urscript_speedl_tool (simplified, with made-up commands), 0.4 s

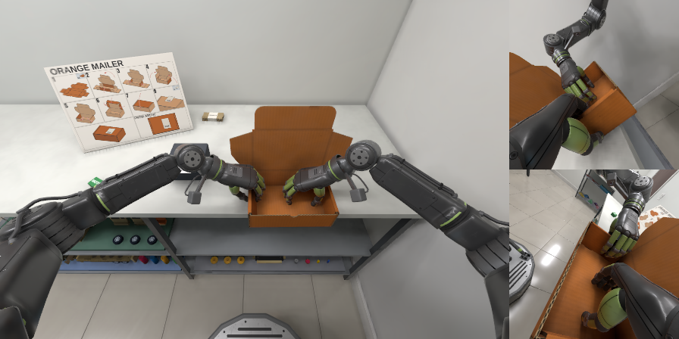R 144 519 352, -1 100 0, -99 -1 16, 55, tips 14 14 124, 21 84 126, 4 84 125, -13 85 122, -27 87 110. L -10 509 359, 24 97 7, -97 24 1, 15, tips 16 -32 123, 21 -62 125, 3 -62 127, -13 -63 121, -28 -62 109. Base. Head 0 47. Camera 1337, 0 73 68, 100 0 0

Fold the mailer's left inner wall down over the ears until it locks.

right: speedl(in_tool([0.000, 0.000, 0.000, 0.00, 0.00, 0.00]), a=5)
right: rq_move(102)
right: set_thumb([0.000, 0.000, 0.000])
right: set_index([0.000, 0.000, 0.000])
right: set_middle([0.000, 0.000, 0.000])
right: set_ring([0.000, 0.000, 0.000])
right: set_little([0.000, 0.000, 0.000])
left: speedl(in_tool([0.002, 0.003, -0.004, 0.04, -0.01, 0.00]), a=5)
left: rq_move(255)
left: set_thumb([0.002, -0.012, -0.008])
left: set_index([-0.001, 0.006, -0.003])
left: set_middle([0.000, 0.006, -0.003])
left: set_ring([0.001, 0.006, 0.000])
left: set_little([0.000, 0.000, 0.000])
set_base([0.000, 0.000, 0.000])
set_head([0.00, 0.00])
